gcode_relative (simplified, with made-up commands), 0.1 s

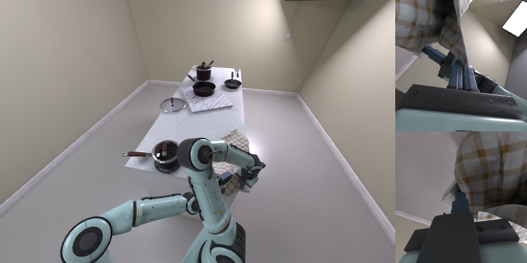R 38 -469 915, -2 -10 -99, 98 -19 0, 0. L 105 -388 1034, -18 -96 -20, 27 -25 93, 5. Camera 10 -61 1623, 48 -54 -69, -75 -67 0

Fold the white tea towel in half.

T2 G91 G1 X0.0 Y0.0 Z0.0 A0.0 B0.0 C0.0 S0.1
